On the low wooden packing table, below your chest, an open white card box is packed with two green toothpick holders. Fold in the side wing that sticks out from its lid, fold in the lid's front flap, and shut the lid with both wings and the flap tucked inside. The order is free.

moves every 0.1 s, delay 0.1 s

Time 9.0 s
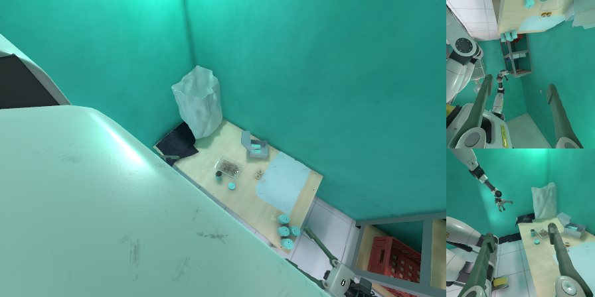C559 R569665248429513569570502571124e637581164 L441681324596512474528466590124e373594312

hold
R502501501 L509501507505499501500
R506503502 L524502517512498502500
R508505502 L533502524516498503500
R508506502 L534502527518497504500
R508505502 L533502528519497504500
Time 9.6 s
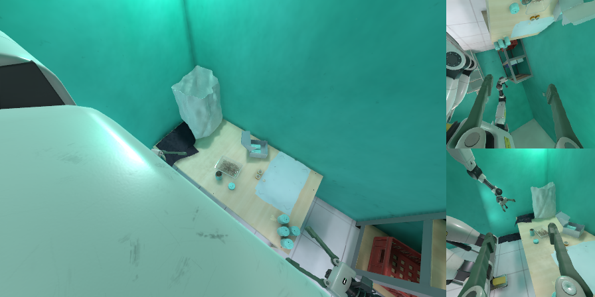C559 R571666249429513569570502572124e637582165 L451682332596520479528451583124e372594309

R509505502 L533502527518497504500
R509505503 L534502527518496504500
R508506503 L534502526518496504500e502506493
R508506502 L534502526518497505500
R508505502 L534502527518498506500
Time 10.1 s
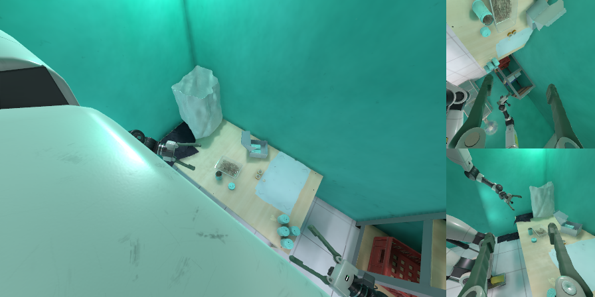C559 R576669250429513569570502572124e636584166 L468683345595530492528430565124e372598305

R508505503 L534502526517499506500
R509505503 L534502526517499507500
R509506502 L534502526517500508500
R508505502 L534502526517500508500
R508505503 L534502526517500508500
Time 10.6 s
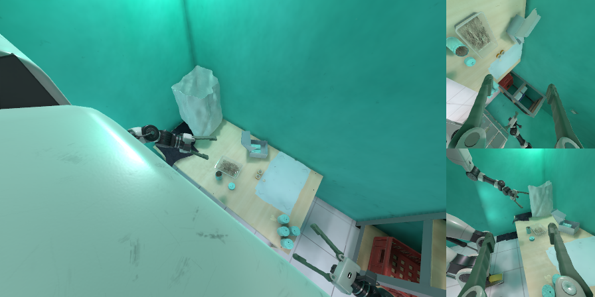C559 R580672252429513569570502572124e635586167 L487684360590542505537416540124e379602308

R508505503 L533502526517500508500
R508506502 L534501526517500508500e521508512
R509505502 L534501526516500508500
R509505502 L534502526515501509500
R508506502 L533502526515502511500
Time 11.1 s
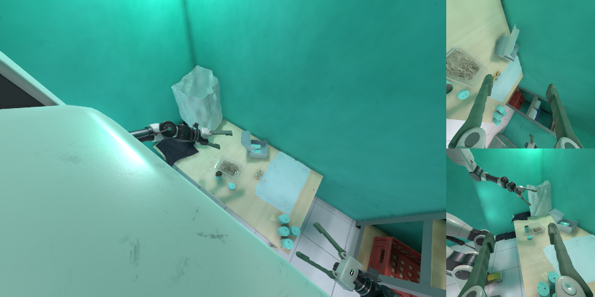C559 R585675253429513569570502572124e634589168 L507685376583552520551415510124e391608315

R508506503 L533502526515502512500
R508505503 L533501526515502511500
R509505502 L533501526514503511500
R509505502 L533501526514503512500
R508505503 L534501526515502512500e539500516
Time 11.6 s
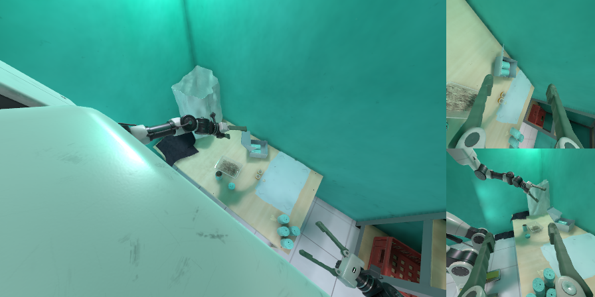C559 R590678254429513569570502572124e632592170 L526686391572561532568428484124e409611323

R508506503 L534502525515502511500
R506504502 L524500519511502508500
L510500508
hold
hold
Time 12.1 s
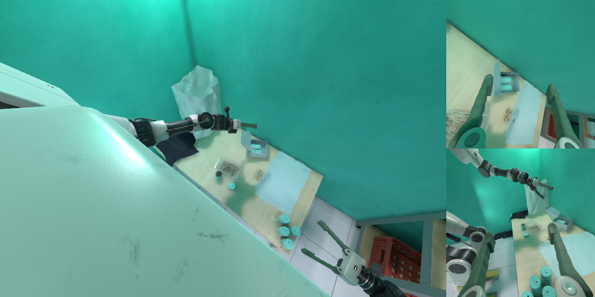C559 R593680255429513569570502572124e630595171 L537686400565564541576443469124e426611329

hold
R501500500
L500500500
Re503500500 Le499502501
hold
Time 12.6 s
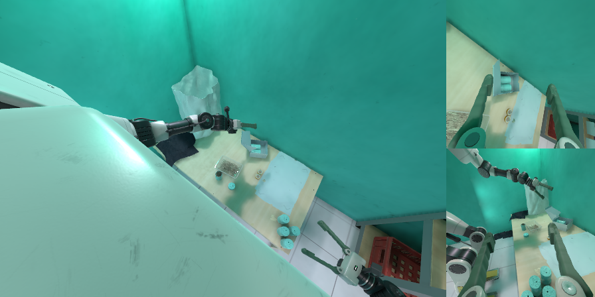C559 R593680255429513569570502571124e630594171 L537686400565564541576443470124e426611329

Re505500499 L500499500e497505502
R501499501e507500498 Le496506502
Re507500497 L500500500e496508502
Re507500498 Le496507503
Re508500498 Le495508503
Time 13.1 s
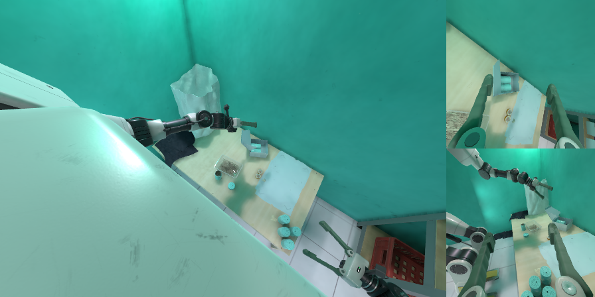C559 R592675255429513569570502571124e632590169 L537682399565564541576443470124e424610329

Re508500497 Le495510503
Re508501496 Le495511503
R501499500e509500496 Le494511504
Re509501497 Le494511505
Re509501496 Le495512505
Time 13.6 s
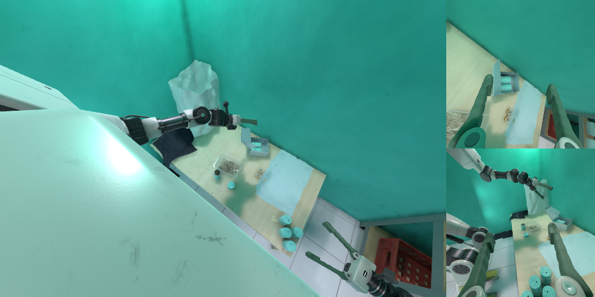C559 R591668253429513569570502571124e636583166 L536674398565564541576443470124e420608329

Re509502495 Le495513505
Re509502495 L500499500e494514505
Re508502495 Le495515505
R500499500e508502494 Le495515506
Re508503493 Le495515507
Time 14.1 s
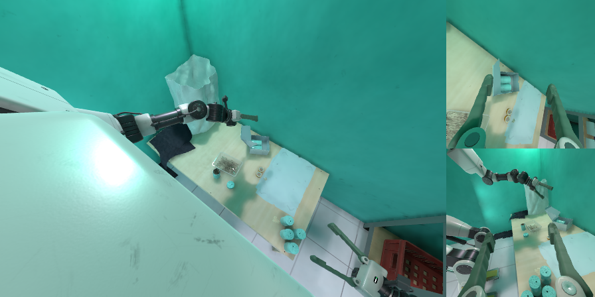C559 R590657251429513569570502571124e639574162 L534664395565564541576443470124e415605330

Re507504493 Le496516507
Re506504493 L501499500500500500500e497516507
Re506504493 Le497515507
Re505505492 Le497515507
Re504505492 Le498515508
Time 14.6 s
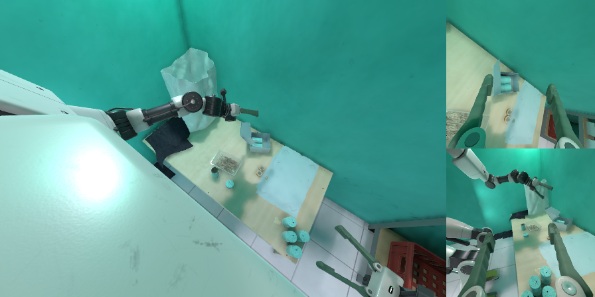C559 R588645248429513569570502571124e641563155 L532652393564564542576443470124e411601331

Re504506491 Le498515508
Re503506491 Le498516508
Re502507490 L500500500e499516509
Re501508490 Le500515510
Re501508490 Le500515510
